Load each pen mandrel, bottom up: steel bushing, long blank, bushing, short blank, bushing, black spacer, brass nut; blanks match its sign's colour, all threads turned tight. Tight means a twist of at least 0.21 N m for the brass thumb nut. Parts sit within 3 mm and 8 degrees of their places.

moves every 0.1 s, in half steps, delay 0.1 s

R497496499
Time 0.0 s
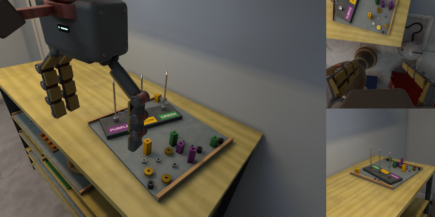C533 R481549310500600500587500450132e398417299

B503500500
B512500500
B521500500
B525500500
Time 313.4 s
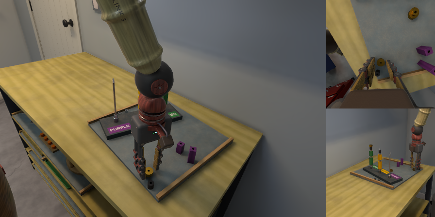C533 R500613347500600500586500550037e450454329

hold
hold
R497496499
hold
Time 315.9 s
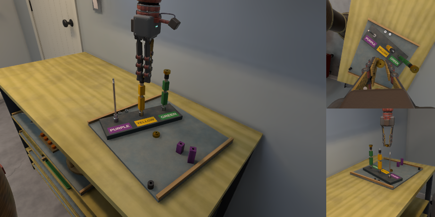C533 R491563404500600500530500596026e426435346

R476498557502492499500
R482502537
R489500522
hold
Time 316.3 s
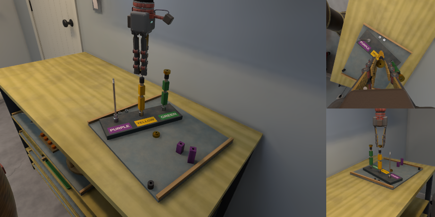C533 R487563415501600500524500597026e424437352

R497498499
hold
hold
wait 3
R501496497
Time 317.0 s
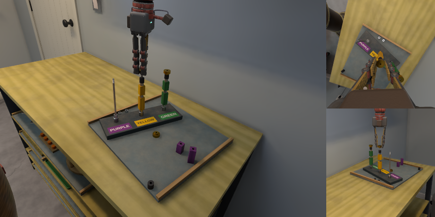C533 R487563415500600500524500597026e424438352

hold
hold
hold
R497498499
R497500499499500503500
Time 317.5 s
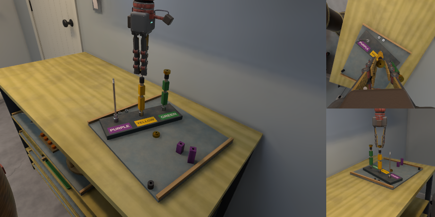C533 R487563415500600500524500597026e424438352

R497504499
R499506498
R499506498
R497496499
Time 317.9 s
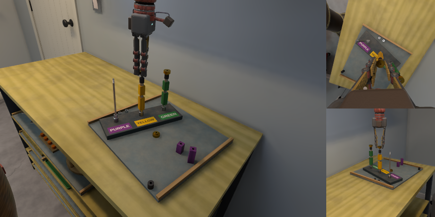C533 R487565415499600500525500597026e425439353

R499496498
hold
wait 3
R496498497
R495500496
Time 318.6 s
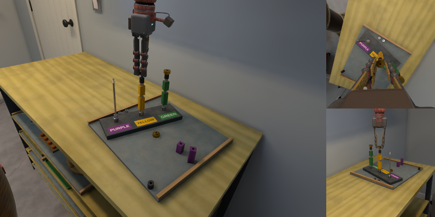C533 R487565415499600500524500597026e425439353

hold
R495498496
hold
hold
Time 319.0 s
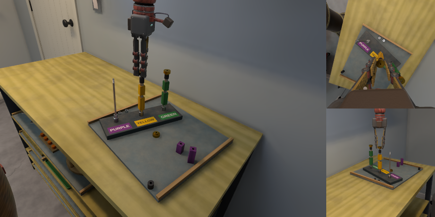C533 R487565415499600500524500597026e425439353

R496498497
R499500498
R500504500
R500508500
